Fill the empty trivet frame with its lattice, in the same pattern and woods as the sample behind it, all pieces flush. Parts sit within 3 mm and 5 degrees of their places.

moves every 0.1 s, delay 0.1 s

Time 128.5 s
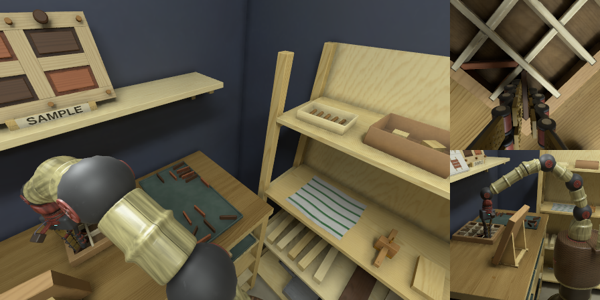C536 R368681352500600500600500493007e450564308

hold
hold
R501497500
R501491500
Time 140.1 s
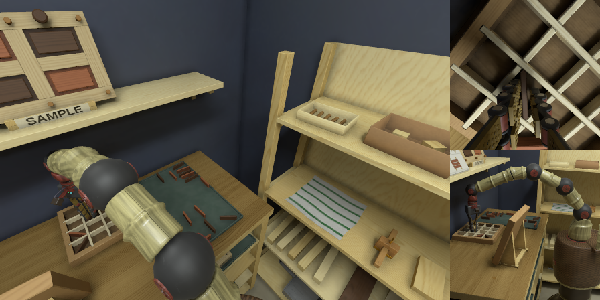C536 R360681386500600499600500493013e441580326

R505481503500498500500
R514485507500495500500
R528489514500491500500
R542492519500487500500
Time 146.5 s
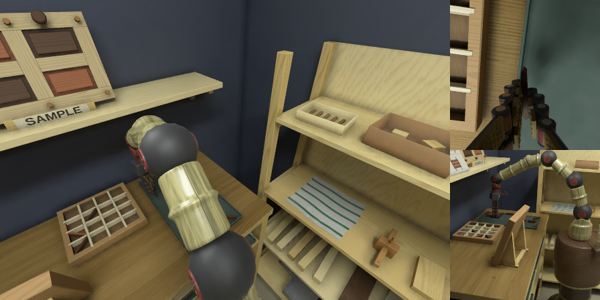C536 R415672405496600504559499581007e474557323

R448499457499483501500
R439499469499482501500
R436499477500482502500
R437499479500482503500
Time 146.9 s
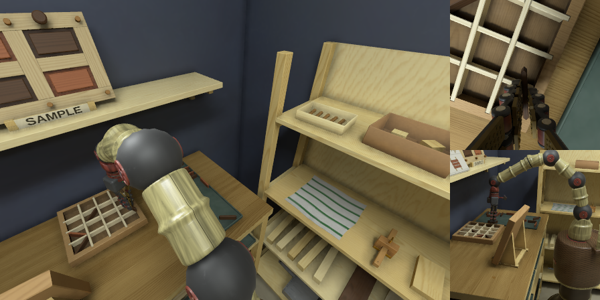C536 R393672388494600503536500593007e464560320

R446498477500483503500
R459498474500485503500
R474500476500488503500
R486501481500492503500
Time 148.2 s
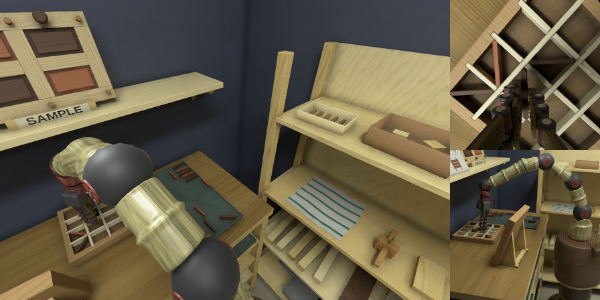C536 R370673374489599501508500600007e456563316

hold
R501500499
R501502499
R502504499
R502504499500499501500
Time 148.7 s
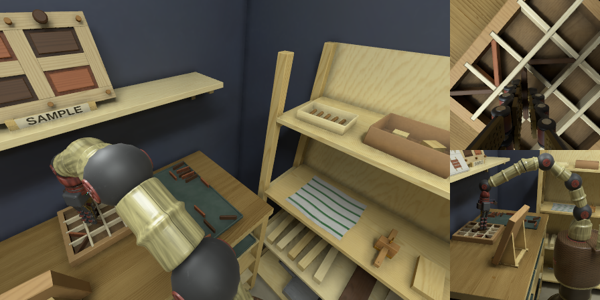C536 R370674374489599501508500600007e455563316

R503503499
R504501500
R504500500500501499500
R503501500500501496500
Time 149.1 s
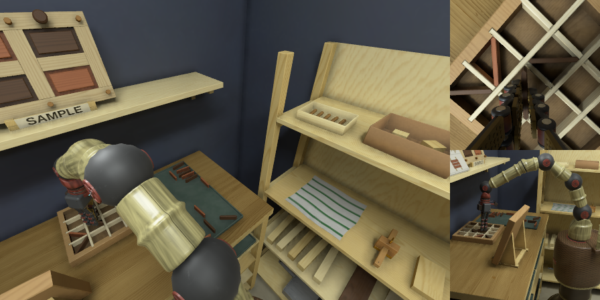C536 R370676374488599501507500600007e456563316

R502503500500500493500
R501504500499500493500
R501505500499500494500
R501505500500500496500
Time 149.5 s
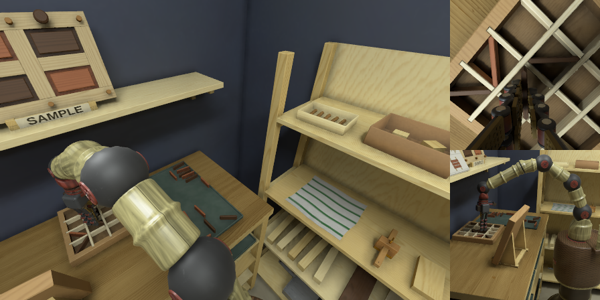C536 R370677374495600500507500600007e453566318

R501505500500500498500
R501504500
R502503500
R502503500
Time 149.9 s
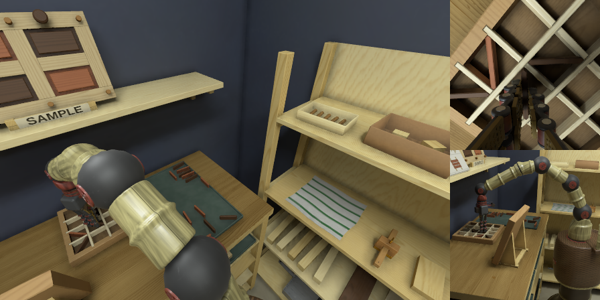C536 R370679374499600500507500600007e450568319

R502503499
R502502499
R502501499
hold
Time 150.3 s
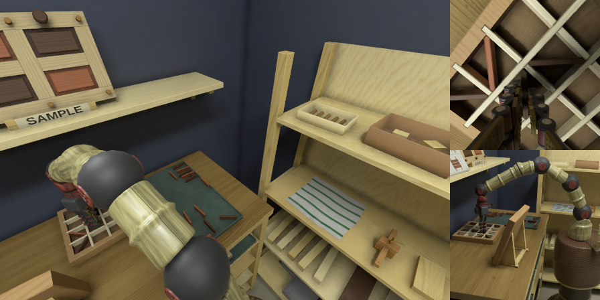C536 R370680374499600500507500600007e450568319

hold
R502499499500500499510
R502499499500500499506
hold
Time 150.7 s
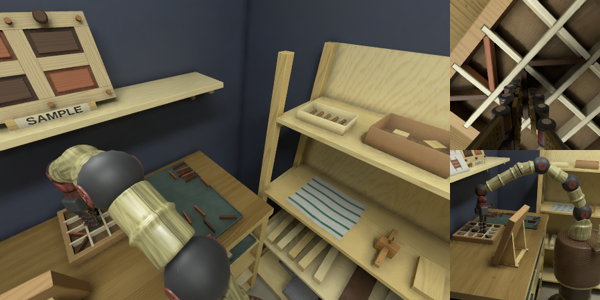C536 R370681374499600500507500600007e449569319

hold
hold
hold
R502498499
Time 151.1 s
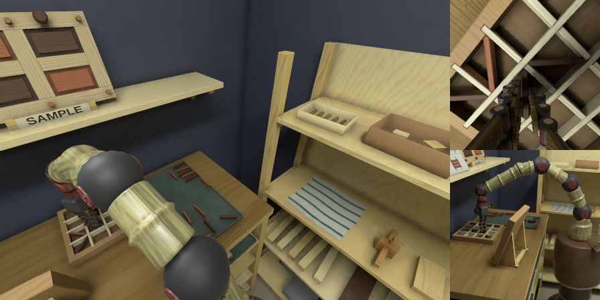C536 R370681374500600500507500600012e449569319

R501492499
R502485499
R507481500500501500500
R514484501500503500500
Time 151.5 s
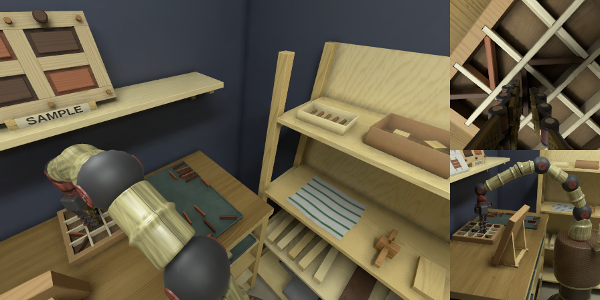C536 R370678374500600500507500600013e450568318

R528489503500507500500
R542492506500511500500
R555494507500515500500
R563497507500517500500
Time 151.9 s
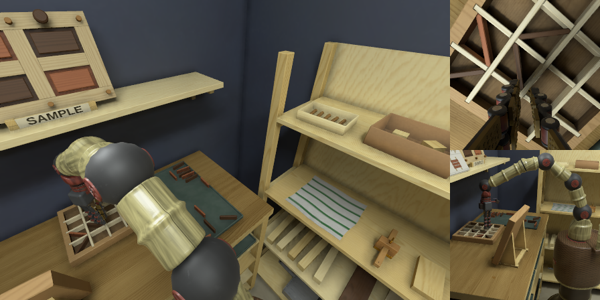C536 R381674375500600500517500599013e458562316

R566498507499518500500
R566498508499518499500
R565498509500518499500
R565499508500518499500
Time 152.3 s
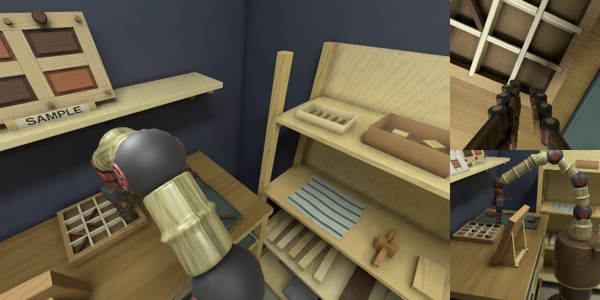C536 R408673379499600500542501591013e473553313

R566498507500518499500
R566499507500517498500
R563499507500517498500
R558500507500516499500
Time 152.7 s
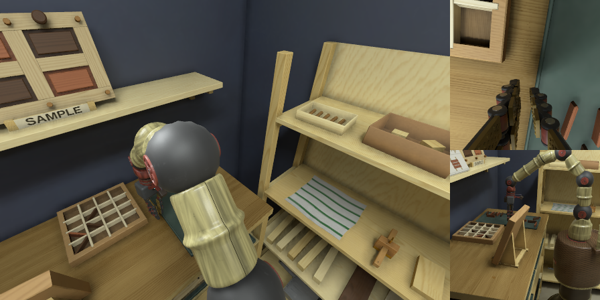C536 R436673382499600500565501576013e487548310

R548503506500513499500
R538506504500510499500
R524509502500506498500
R513509501501503498500
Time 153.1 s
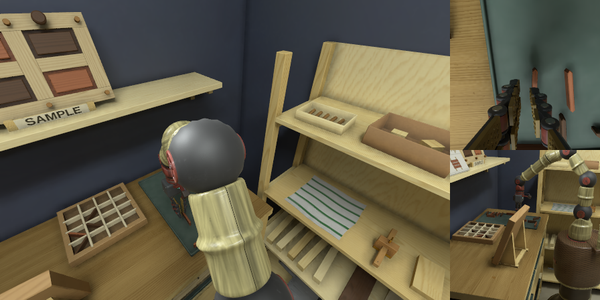C536 R456675385498600499579502562013e495547308

R505505500501502499500
hold
R501498499
hold
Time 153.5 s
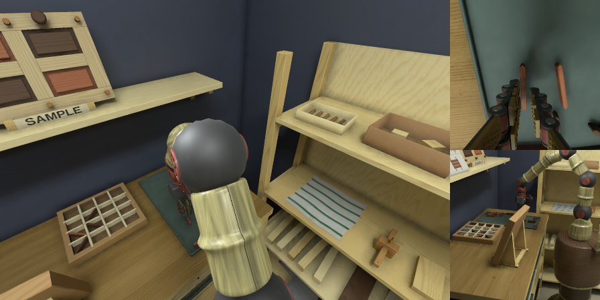C536 R460678386500600500581500559013e495547309

hold
hold
R500499498
hold
R500498498
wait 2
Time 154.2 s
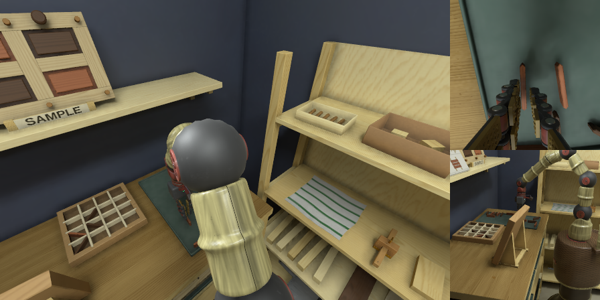C536 R460678385500600500581500559013e495547309

hold
R499503499500500500507
R498507499
R498508499
R500506499
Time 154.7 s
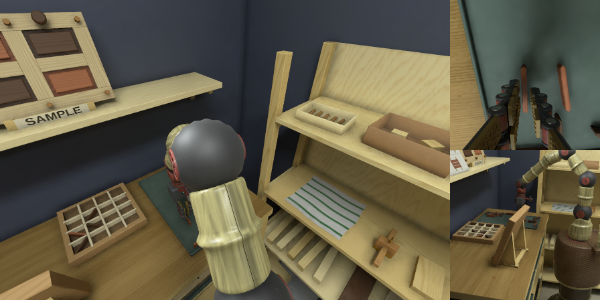C536 R459681385500600500581500559019e494548310

R501506498
R501505498
R500502499
hold
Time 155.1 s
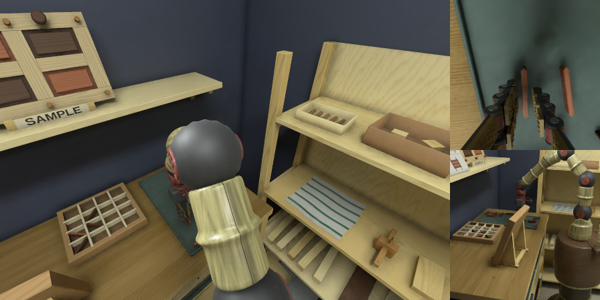C536 R459684385500600500581500559020e494549311

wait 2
R501499498500500500480
hold
R500498499
R500498499
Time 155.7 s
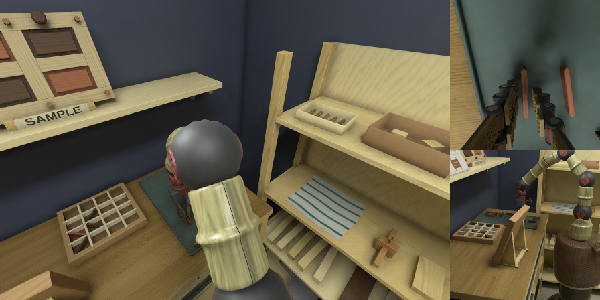C536 R459684385500600500581500559020e494549311

hold
hold
hold
hold
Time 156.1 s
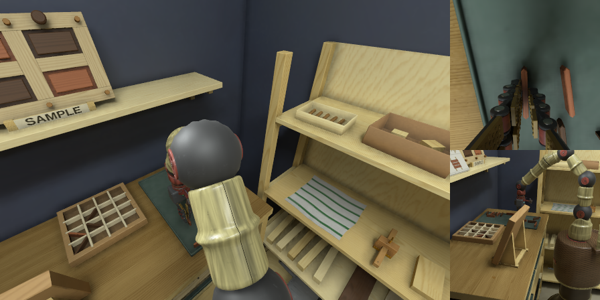C536 R459684385500600500581500559007e494549312

hold
hold
R500494499
R500488499
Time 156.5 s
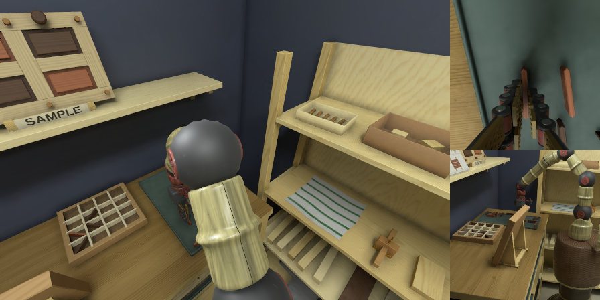C536 R459684385500600500581500559007e494549311

R500482499
R501480499
R498481498500501500500
R492484498501502500500
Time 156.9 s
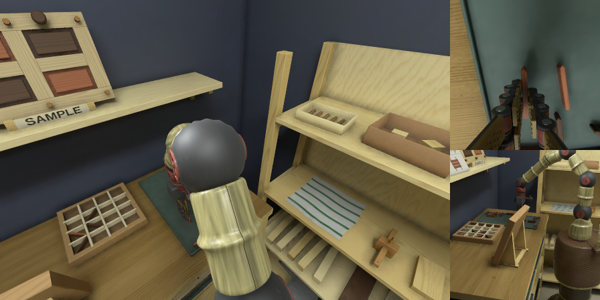C536 R459678385500600500581500559007e495547309

R478487498501504501500
R462490496501506501500
R448494494501509501500
R439497493502511501500
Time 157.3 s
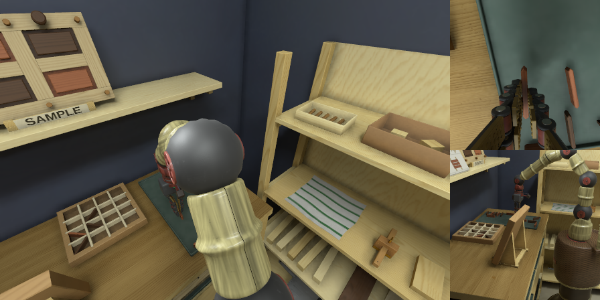C536 R450672385499600501584500554007e493546307

R434498493502512501500
R433499493501512502500
R433499493501512502500
R433499493502512502500
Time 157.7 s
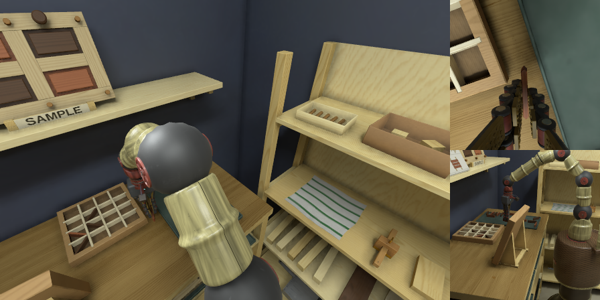C536 R423672382500600503592499539007e481550311

R432498493502512502500
R432498493502512502500
R433499493502512502500
R433499493502512501500
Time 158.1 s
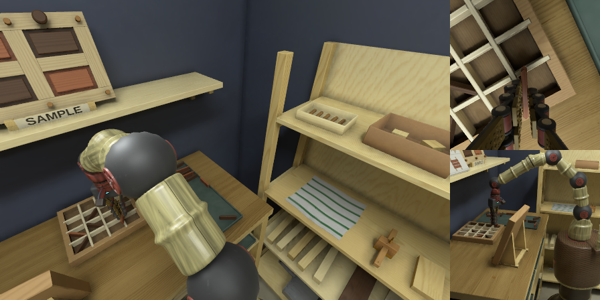C536 R390672379500600506598499519007e461559315

R434499494501512501500
R436499494502512501500
R444500495502510502500
R454500496502508502500
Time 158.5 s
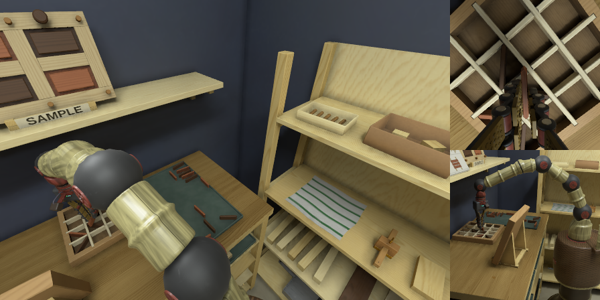C536 R365672377501600508600499503007e448568317

R467500497502506501500
R478501498502505501500
R488501499
R497500501
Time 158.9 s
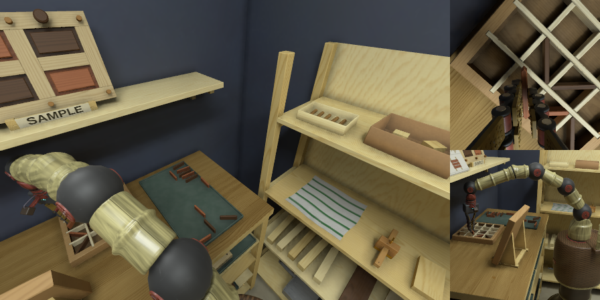C536 R348673375501599511600499493007e437578317

hold
hold
hold
hold
